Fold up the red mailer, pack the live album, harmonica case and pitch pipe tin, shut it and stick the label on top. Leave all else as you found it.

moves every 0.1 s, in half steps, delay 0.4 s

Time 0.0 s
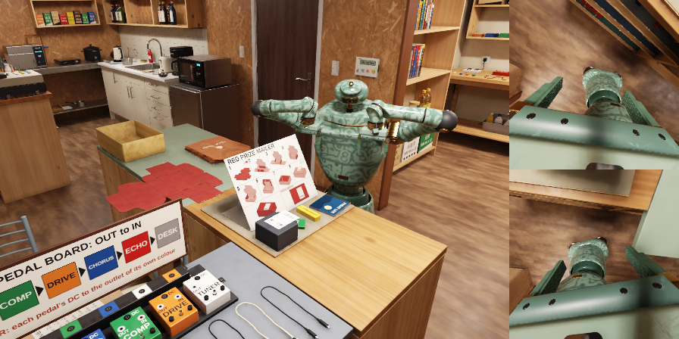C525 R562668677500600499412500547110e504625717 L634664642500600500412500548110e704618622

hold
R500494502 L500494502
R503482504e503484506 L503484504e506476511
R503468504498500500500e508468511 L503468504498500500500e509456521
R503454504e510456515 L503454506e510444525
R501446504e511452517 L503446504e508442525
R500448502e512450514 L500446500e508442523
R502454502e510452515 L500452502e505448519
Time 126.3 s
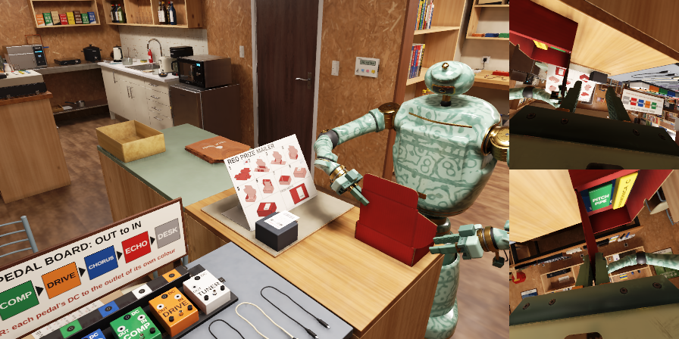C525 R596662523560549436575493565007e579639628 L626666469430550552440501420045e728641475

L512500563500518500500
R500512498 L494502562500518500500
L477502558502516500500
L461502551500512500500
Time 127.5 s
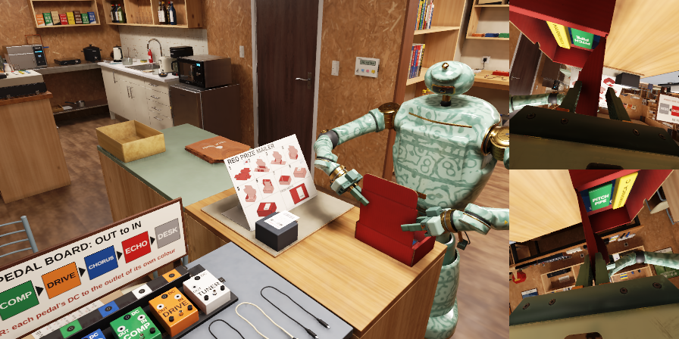C525 R596662523560549436575493565006e579639628 L620666496444550566424500435045e722644476

L496500503
L494500501
L492500503
hold
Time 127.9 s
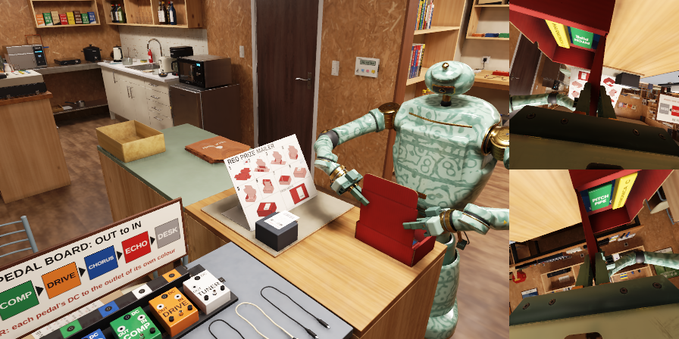C525 R596662523560549436575493565007e579640628 L620666496444550566424500435008e721644476

hold
L496500501498496502538
L498500498
L505500493
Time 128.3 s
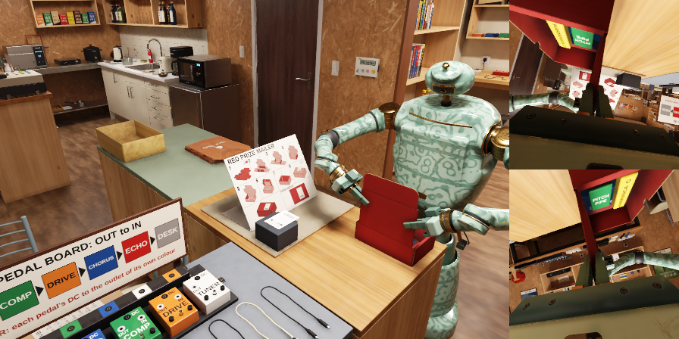C525 R596662523560549436575493566007e579640628 L620666496445550567423501436007e721644476

L512500488
L525498476
L535492464
L537480452
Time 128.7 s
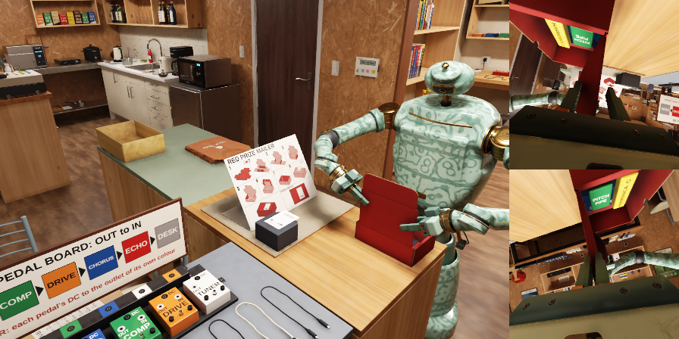C525 R596662523560549436575493565006e579640628 L620666496444550566424500435045e721644476

L530466445500500498500
L506448446
L481436454499500496500
L462426462499500494500
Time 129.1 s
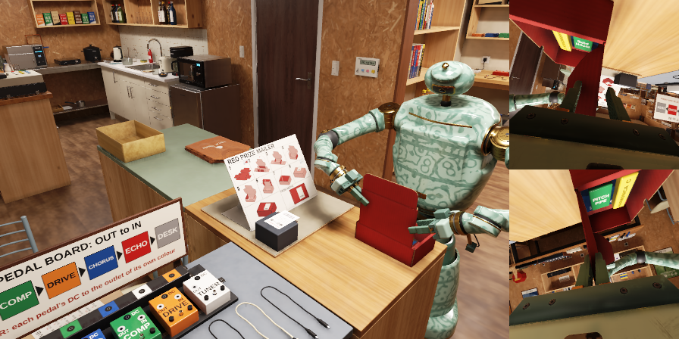C525 R596662523560548436576493565006e579640628 L626664489443550566424500435045e726642475

L455424469497500492500
L449432486497500494500
L444444507
L443462535500500498500
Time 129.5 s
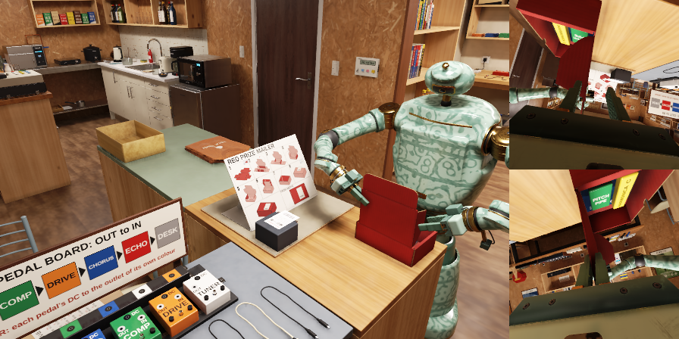C525 R596662523560549436576493565006e579640629 L625653480445551566424501435045e723637474

L444474555
L458482565
L475486563502498498500
L499492557505498495500
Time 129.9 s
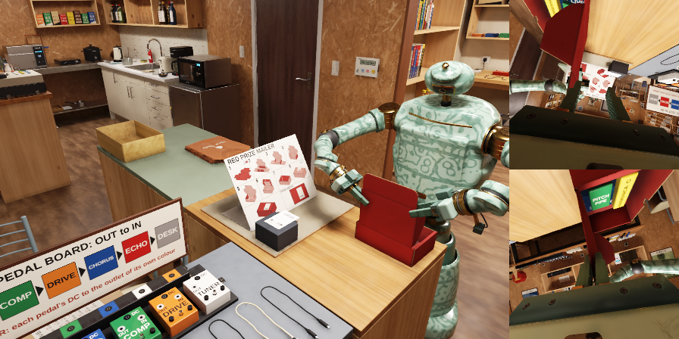C525 R596662523560549436576493565006e579640628 L613639481447554565424503435045e706628474

L518498550507500493500
L529512544510500488500
L532526537514500486500
L529544532515502481500
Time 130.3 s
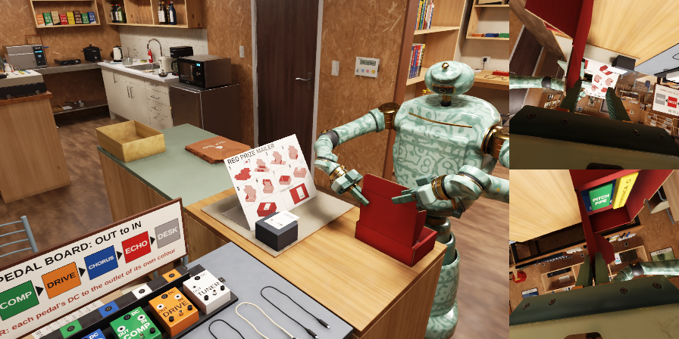C525 R596662523560549436576493565006e579640628 L607636493448554565424506435045e703628475

L522556525515502481500
L510562515515500481500
L503562508514500484500
L502544502
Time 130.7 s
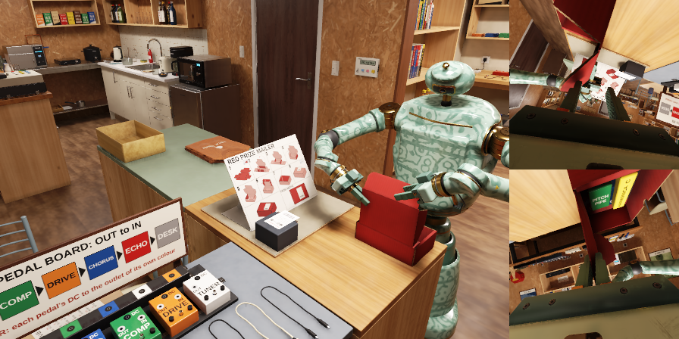C525 R597662524560549437575494566007e579640628 L614640501453553570426519436045e708630474

hold
hold
hold
R499510496504502501540
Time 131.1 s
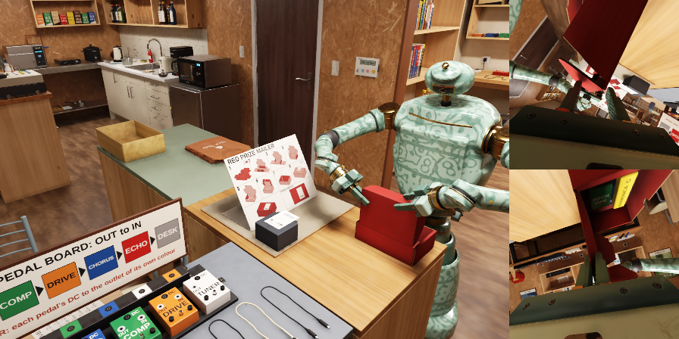C525 R596662523560549437575493566007e579640628 L615650503458551576428533439045e708634475

R499506496504502501540
R501498494502502500540
R498492500500502500524
R481496521498502502500
R460500543497500507500
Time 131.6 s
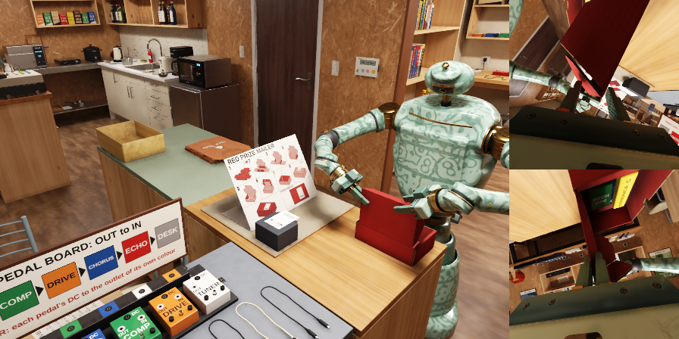C525 R596663523560549437575493566018e579640628 L615650503458551575428532439045e708635475

R452506552495500507500
R449512547495502507500
R445530525495508505500
R445550501496510503500
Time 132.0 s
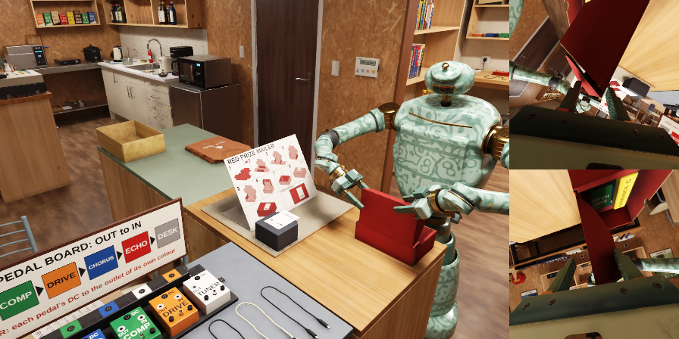C525 R595662524559550437575493565070e579639629 L615650503458551576428533439045e708635475

R455570475498508502500
R468578454
R495576444500496500500 L504506499
R519568440500492500500 L507508503496500503500
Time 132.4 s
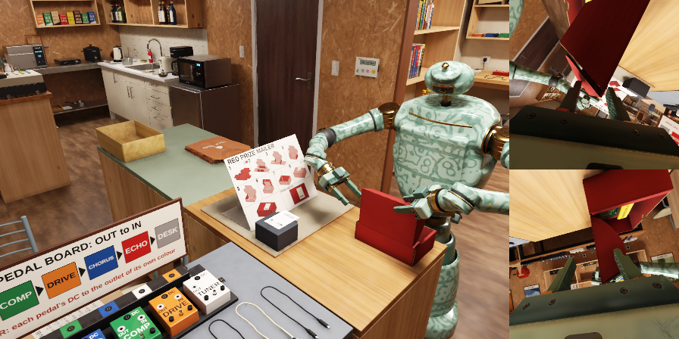C525 R583666533555550433578500563070e578642637 L615650503459551575428532439045e708635475

R538552443500492502500 L513510506493500505500
R546538448 L520514509491500507500
R547526454500498500500 L524516512489500510500
R546522458 L528520514486500512500
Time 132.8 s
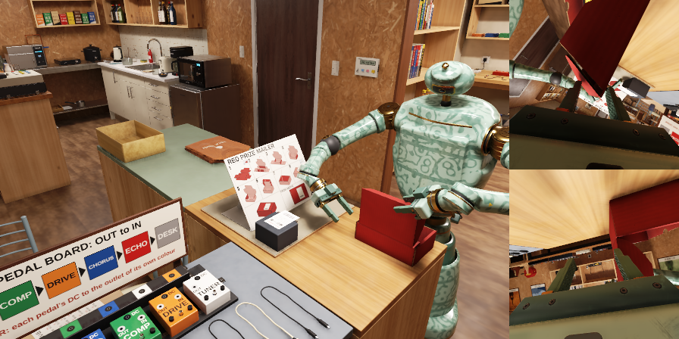C525 R578682524555549433578500563070e584648622 L615650503458551575428532439046e709635474

R535516468 L531524517482500517500
R523510480 L535528519479500520500
R511504490 L538534522475500524500
L537538527472502527500
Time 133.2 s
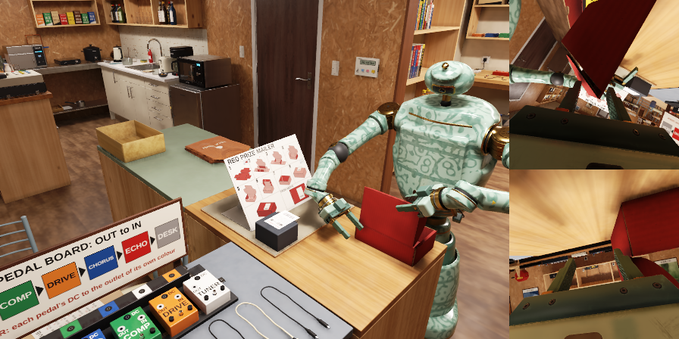C525 R586689515557550434575500566070e589650614 L618651506455551573427526437046e714636474

L534542525470502529500
L530540524472500529500
L527540520474500528500
R500500500 L523536519474500528500
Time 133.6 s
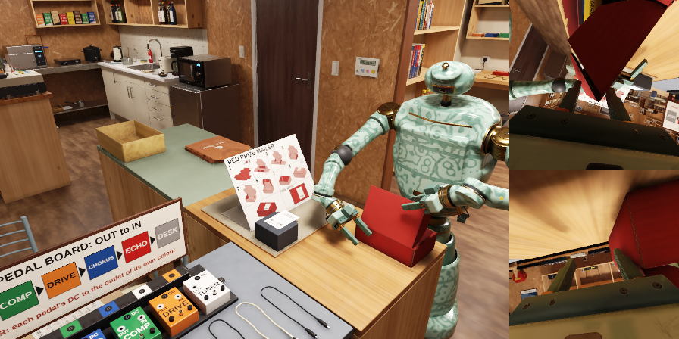C525 R591691510557550434575500566070e591651610 L626655512446553565425505434046e729639474

L521534517476500526500
L516530514479500522500
L511518508488500512500
L505508503
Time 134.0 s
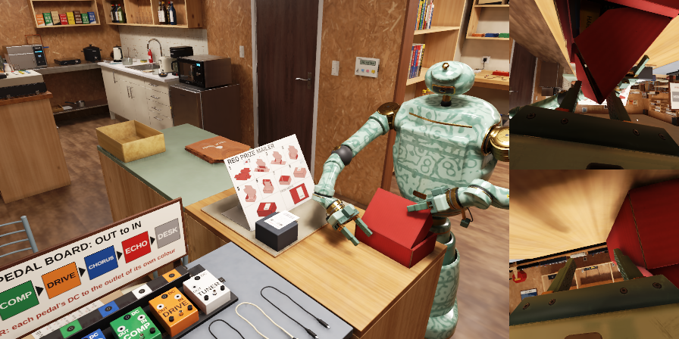C525 R591691510557550435575500566070e591651610 L633663517435552556427478436045e741640476

L502502500498502500500
L500500500
L500500500
L500502500
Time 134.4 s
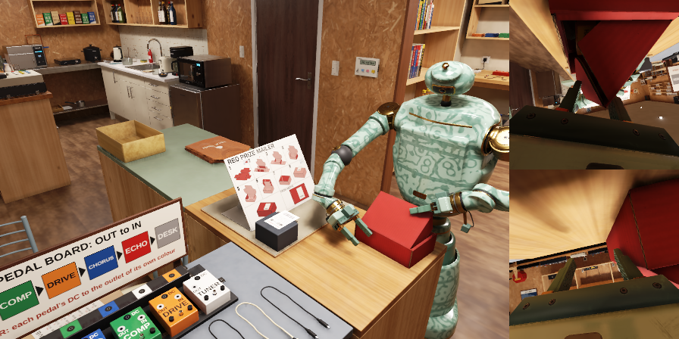C525 R591691510557550434575500566070e591651610 L635668519429550549431461439046e746640478

L501514496493504509500
L503526493486508516500
L508532497483508521500
L510532500481504521500
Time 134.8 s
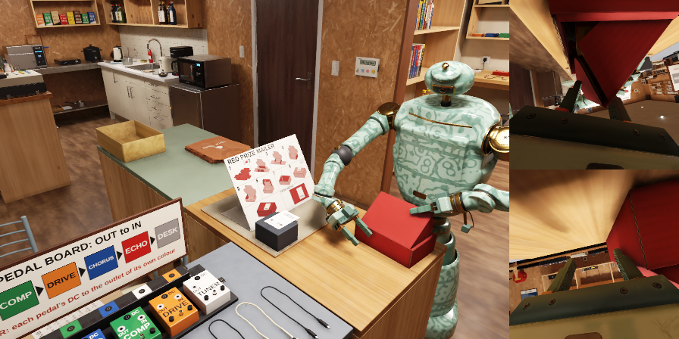C525 R591691510557550434575500566070e591651610 L635668519429550550430461440046e746640478

L511532506481502521500
L511528508483500519500
L509518507490500512500
hold
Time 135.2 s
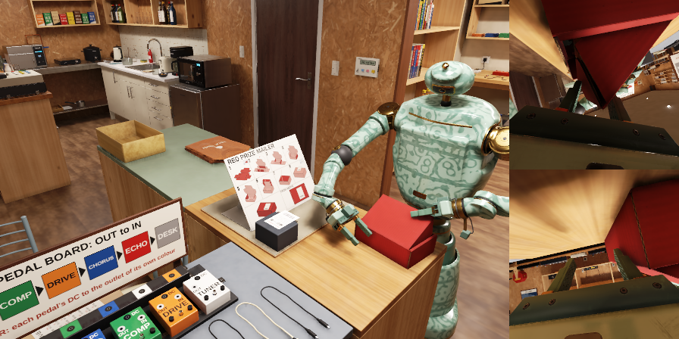C525 R591691510557550434575500566070e591651610 L637673519425545548434445448046e750642480

hold
hold
L508504501510504488509
L514506500518506475500
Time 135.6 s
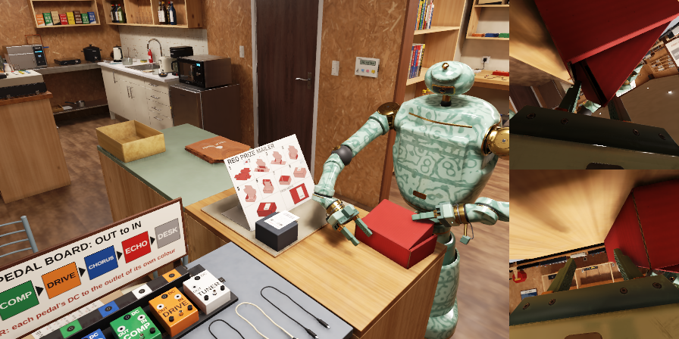C525 R591691510557550434575500566070e591651610 L638677520421542544440435453046e752643481

L514506500522506470500
L512504502521504468500
L511504502523502468500
L507504503523500468500
L505506503521500468500
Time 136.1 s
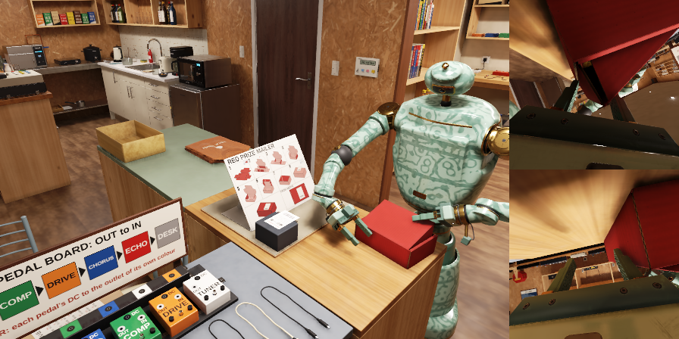C525 R591691510557550434575500566070e591651610 L640678520427546550432447450056e751643480

L505510503521500468500
L505510503521500468500
L507510503521500468500
L505510503521500468500
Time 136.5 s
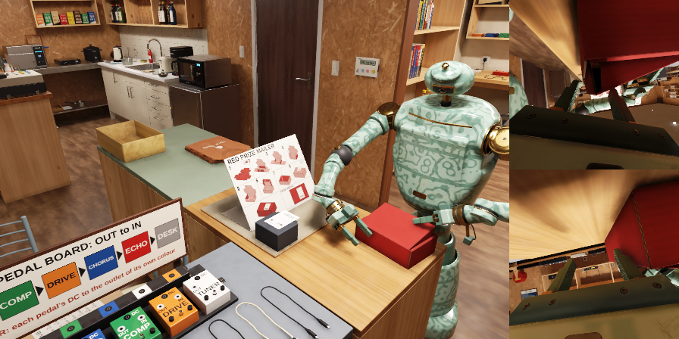C525 R591691510557550434575500566070e591651610 L642679520439552560422472444055e747643479

L505512503522500470500
L502508502513500482500
L500502502505500493500
L500500502
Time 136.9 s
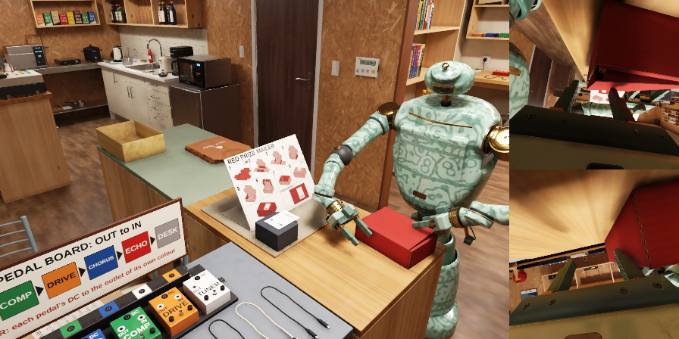C525 R591691510557550434575500566070e591651610 L643681521451554568419500442055e741644478

hold
R500492500500500500460 L500496500498500500460
R494460503500500502500 L500474498498500500460
R487426506501502506500 L499452492498500500474
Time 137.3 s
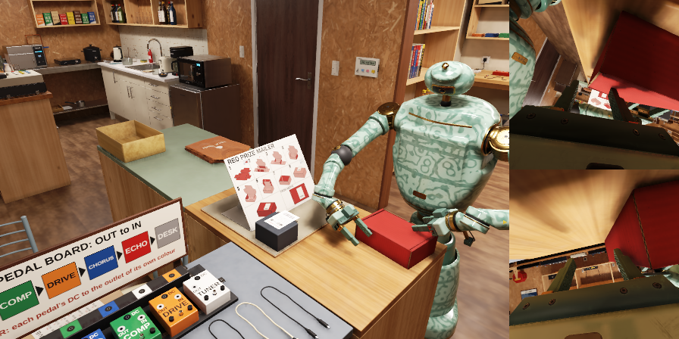C525 R591691510557550434575500566070e591651610 L643682521457553573419514443055e739645477

R467418521502506514500 L497448480496500501500
R449432538501510522500 L495460468494500501500
R431462551502514536500 L491472459492500499500
R424488555502518548500 L491482457492500499500
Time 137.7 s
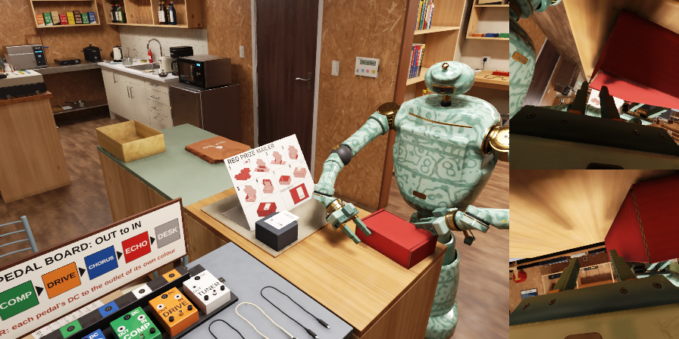C525 R591688510557550434575501566040e590650611 L643680521457554573419513443015e739644477

R424510555503522556500 L494486462490502502500
R425520552501524561500 L495490466490502502500
R427522552502524562500 L495492470490500502500
R425522552502524562500e493494558 L496492472492500501500
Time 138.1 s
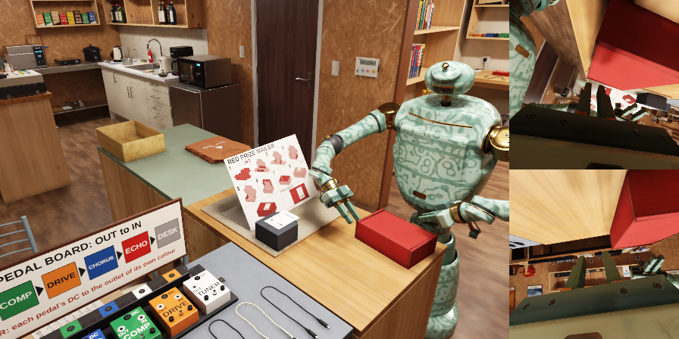C525 R581675517543559432579513560030e582642623 L642672515457557570419511442012e738640476

R424514555502526562500e500508551 L497494478494500501500
R422506555502526562500e507528545 L498496488496500501500
R420500557502526562500e516554540 L499496492496500501500
R420496557501524561500e526572536 L498496488496500501500
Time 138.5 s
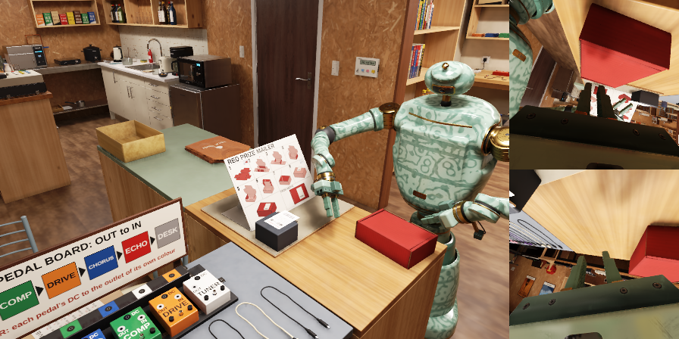C525 R563679530497570429574550546030e576637641 L640669507457562566419506442012e736638475

R424494559502522552500e529572532 L493490471492502501500
R433496553503520542500e528560526 L491486457488502502500
R457498533502512526500e521538515 L495488466
R482500513502506512500e509516505 L498496486
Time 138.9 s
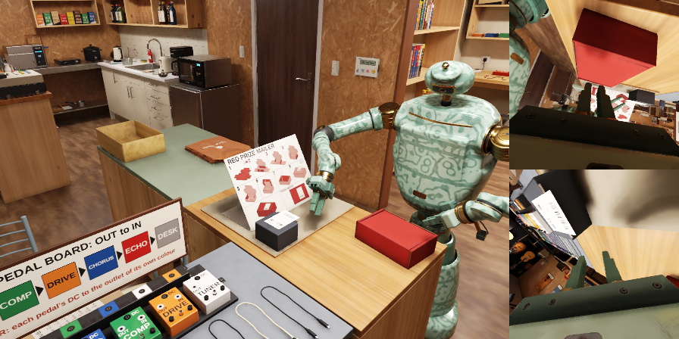C525 R547680541456560434552578535030e579646650 L640668504457563564419504442012e736637474

hold
hold
hold
hold
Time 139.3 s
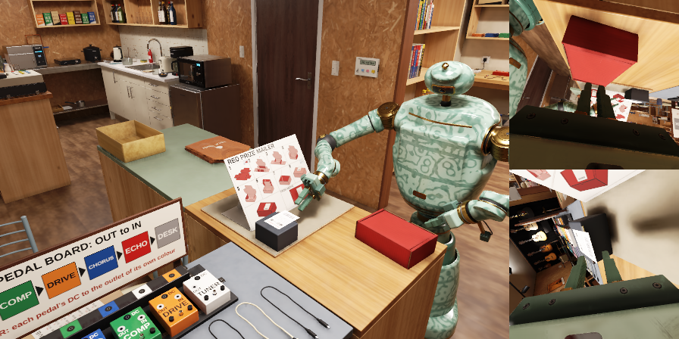C525 R536679550436547440535588532030e583654654 L638666497457566561418500443012e734636474

L502498502
L500498502
L500498502
hold
hold
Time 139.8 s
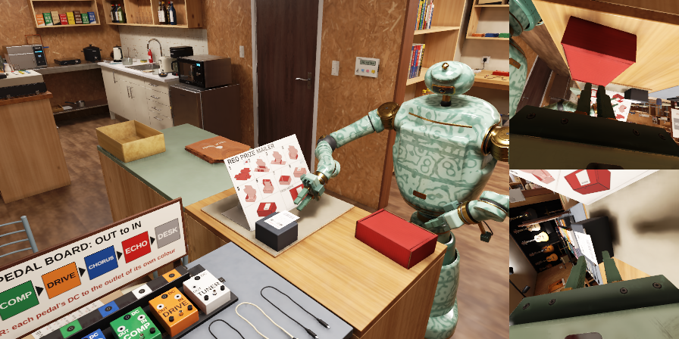C525 R536679550435547441535588532030e583654654 L638666497457566561418500443012e734636474

R500506488e508514487
R496512476e514528473
R490512475e513526470
R484506478e508516472
R481500481498502500500e504508475
R481498483e502506477
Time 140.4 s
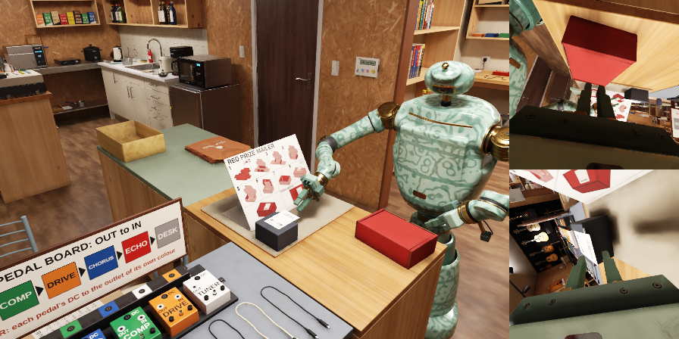C525 R535680547435547440535588532030e585657651 L638666497457566561418500443012e734636474

R488496490e502502486
Re501500496
hold
R500500502
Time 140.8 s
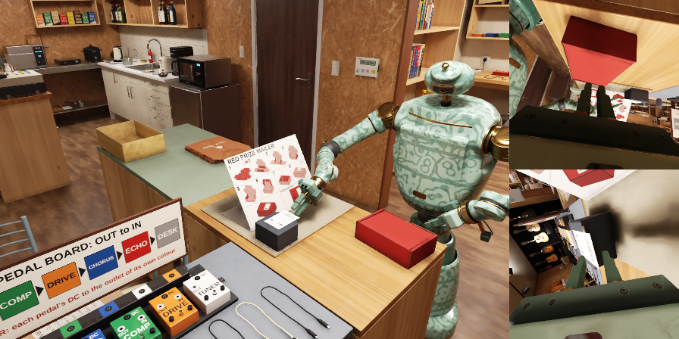C525 R532681543434547441535588531030e586659645 L638666497457566561418500443012e734636474

R500500500500500500470
hold
hold
hold
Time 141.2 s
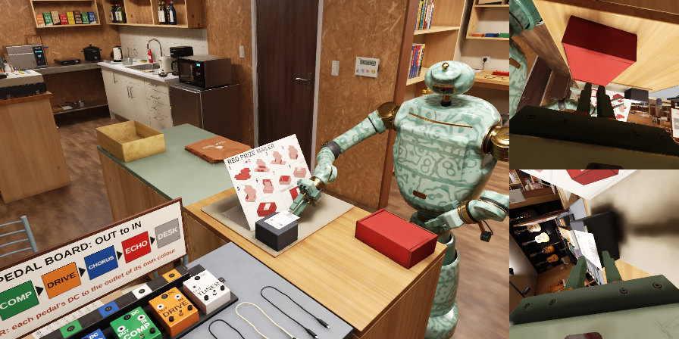C525 R531681542434547441535588531030e586659645 L638666497457566561418500443012e734636474

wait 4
R500498502
R503486504e504506501
R505474505e508512499
R507464507e508514499
R509460509e508512499
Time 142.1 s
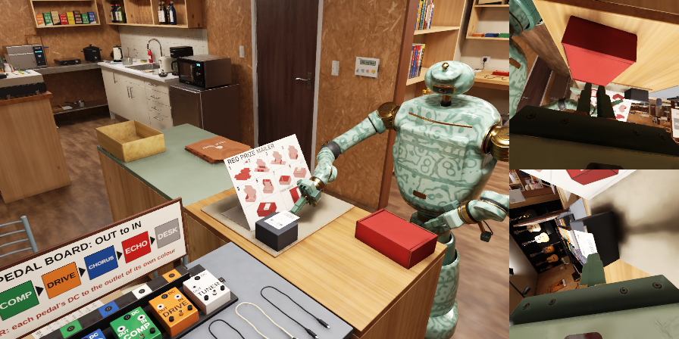C525 R531681542434547441535588531000e586659644 L638666497457566561418500443012e734636474

R511454508
R516448510500496502500
R525442506500488502500
R536442500500478500500
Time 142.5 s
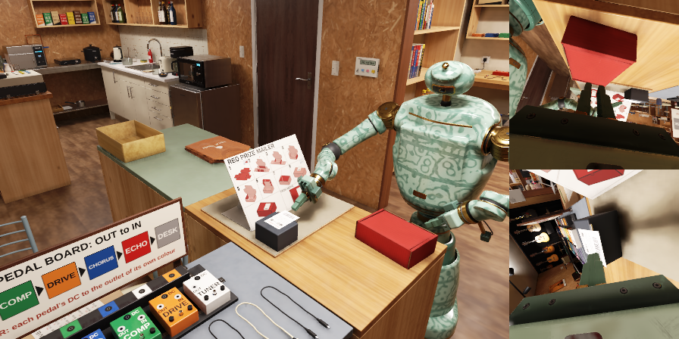C525 R532675543434547441535588531000e587662645 L638666497457566561418500443012e734636474

R553440490500464500500
R566442481500452500500
R577454478500446500500
R585466474500442500500
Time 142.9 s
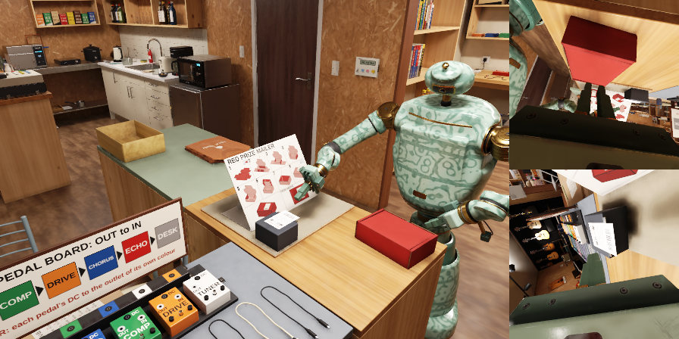C525 R535666545436547438533589533000e586660646 L638666497457566561418500443012e734636474

R591482475500442500500
R596492477498442500500
R600498476498442498500
R600500476500442498500
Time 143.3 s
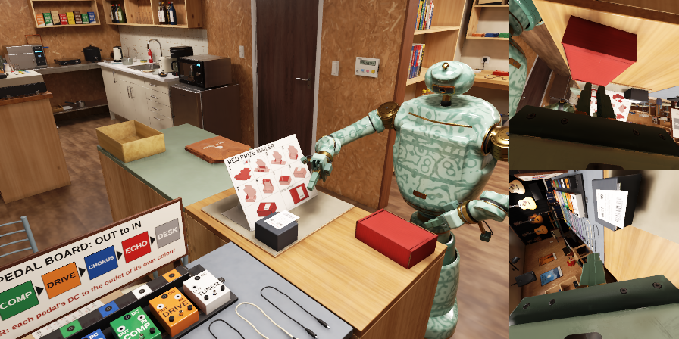C525 R548655541458547422522588542000e582653651 L638666497457566561418500443012e734636474

R600500478500442500500
R598500480500444500500
R594502481500450500500
R592508481500458500500
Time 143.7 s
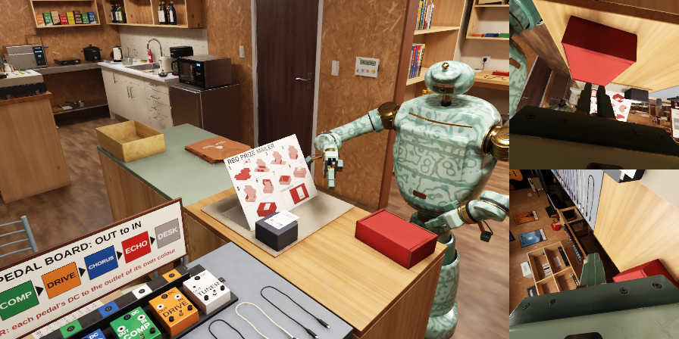C525 R570653536497547412501588547000e581649652 L638666497457566561418500443012e734636474

R586516482500468500500
R580520483500476498500
R578522484500480498500
R578524484500482500500
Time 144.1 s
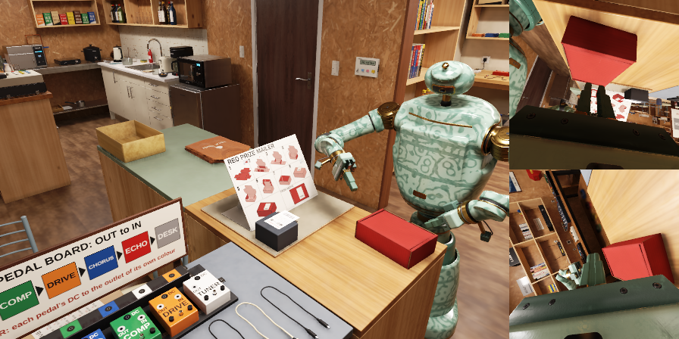C525 R590653531529547417484588544000e581650644 L638666497457566561418500443012e734636474

R578522484500482500500
R573522486500484500500
R545514493500490500500
hold
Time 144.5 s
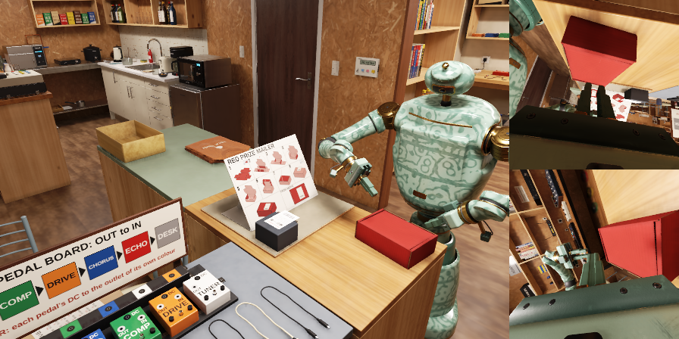C525 R605657528542547423477588541000e583653640 L638666497457566561418500443012e734636474

hold
hold
R500498500
hold
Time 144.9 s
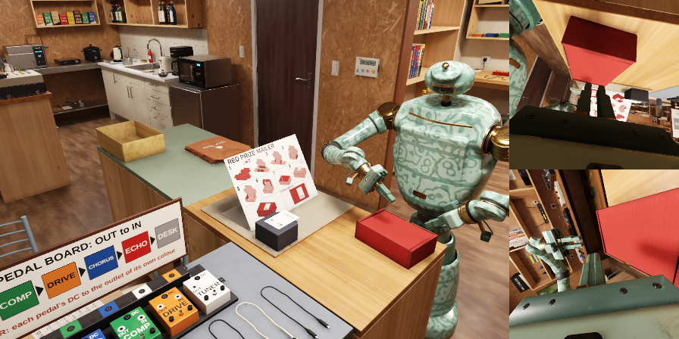C525 R619662525551547428473588539000e585656634 L638666497457566561418500443012e734636474

R500498500
hold
R500498500
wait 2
R445512513500524500530
R391522525500548500500
R368526533500560500500
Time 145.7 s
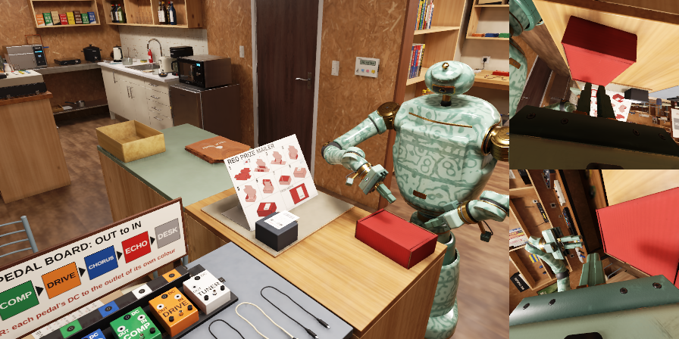C525 R619662525551547428473588539000e585656634 L638666497457566561418500443012e734636474

R373524532500562500500
R383524529500564500500
R391522527500566500500
R393520527500566500500
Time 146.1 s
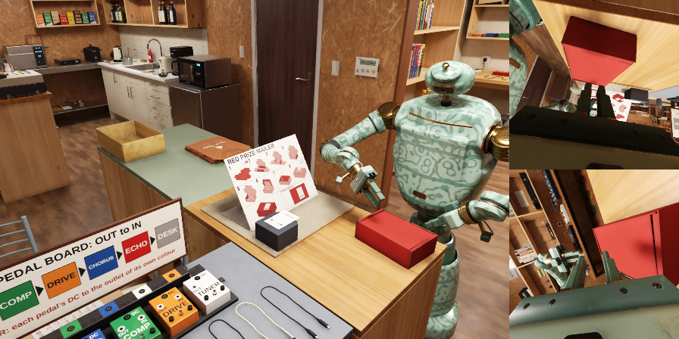C525 R604665528534547419482588544030e584656641 L638666497457566561418500443012e734636474

R392520531500568500500
R388522534500568500500
R384524536500568500500
R384526536500564500500
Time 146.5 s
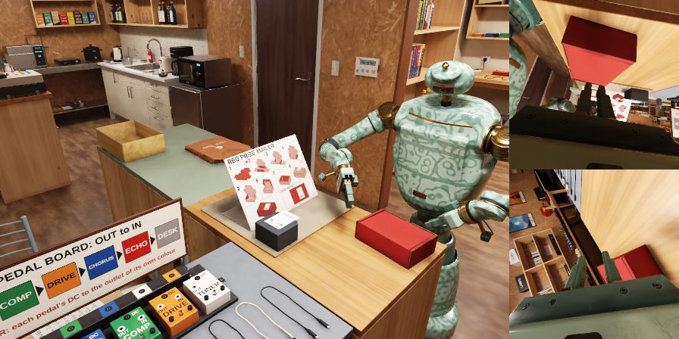C525 R577670535489547412506588547030e587660653 L638666497457566561418500443012e734636474

R388528536500558500500
R403528525500544500500
R419526515500530500500
R441520499502518502500
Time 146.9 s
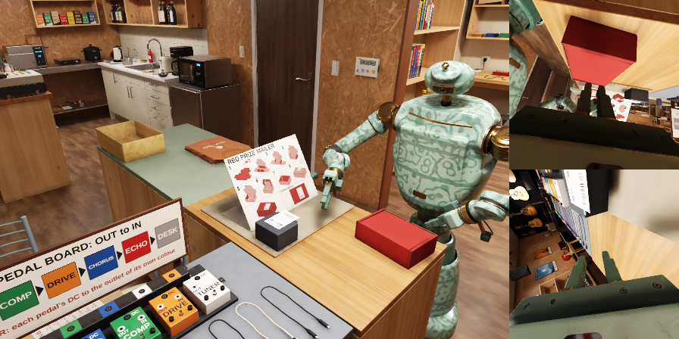C525 R554675542451547426526588539030e593668651 L638666497457566561418500443012e734636474

R456514489
R466508479e490488473
R472504478e488486476
R485500484e493492483
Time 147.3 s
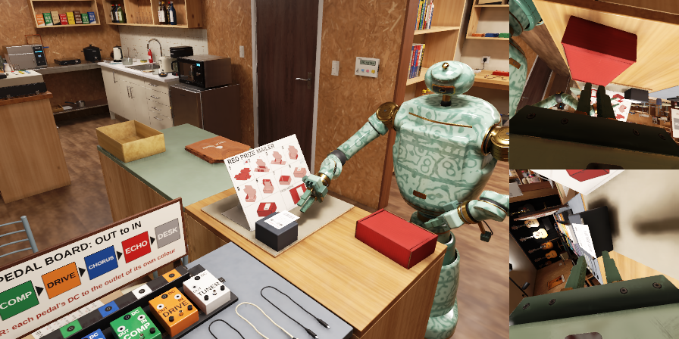C525 R536680546435547440535588532030e595671645 L638666497457566561418500443012e734636474

Re499498494
hold
hold
hold
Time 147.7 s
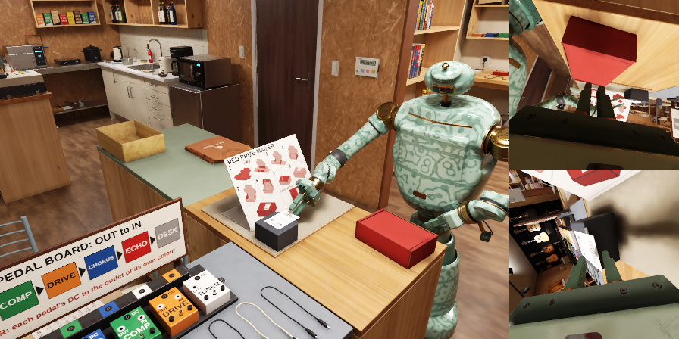C525 R530681542435547441535588532030e593669641 L638666497457566561418500443012e734636474

hold
R500498502500500500470
hold
hold
hold
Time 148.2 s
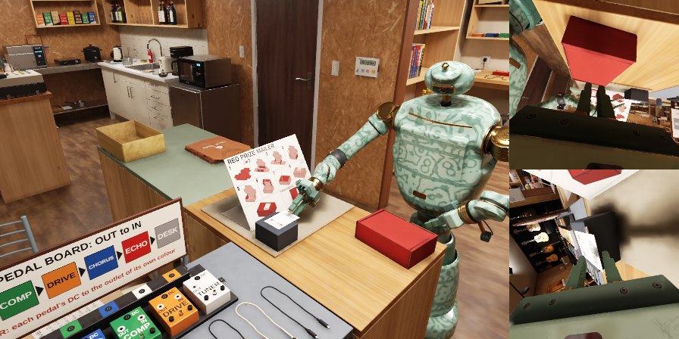C525 R530681542435547441534588532030e593669640 L638666497457566561418500443012e734636474

hold
hold
R500496500
R500488500
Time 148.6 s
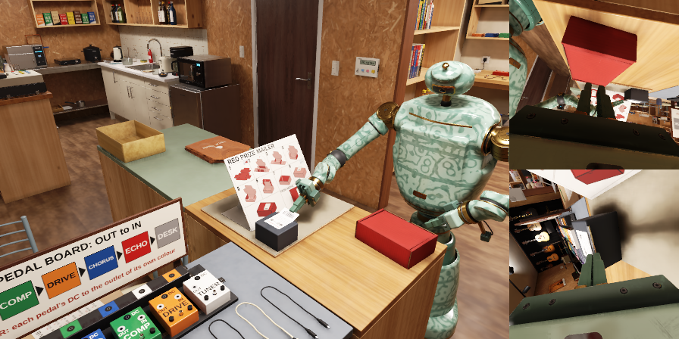C525 R530680542434546440533589532001e593668640 L638666497457566561418500443012e734636474

R498480498
R497472496
R495466493
R491462491
R491458491
